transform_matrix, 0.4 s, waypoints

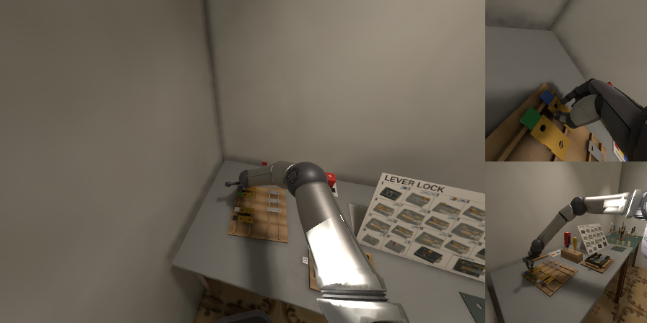R 642 -127 849, 0 0 -100, 95 -31 0, 7, tips 13 26 104, 13 54 105, 5 37 58, -8 34 52. Base. Camera 133 -16 1511, 72 -13 -68, -17 -98 0
matrix: 0.313 0.950 0.001 0.642 0.950 -0.313 0.000 -0.127 0.000 0.001 -1.000 0.849; gripper: 0.007; thumb: 0.013 0.026 0.104; index: 0.013 0.054 0.105; middle: 0.005 0.037 0.058; ring: -0.008 0.034 0.052
base: 0.000 0.000 0.000

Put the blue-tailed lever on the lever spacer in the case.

matrix: 0.313 0.950 0.001 0.642 0.950 -0.313 -0.001 -0.127 -0.001 0.001 -1.000 0.853; gripper: 0.000; thumb: 0.014 0.031 0.102; index: 0.014 0.047 0.103; middle: 0.005 0.037 0.054; ring: -0.008 0.034 0.049
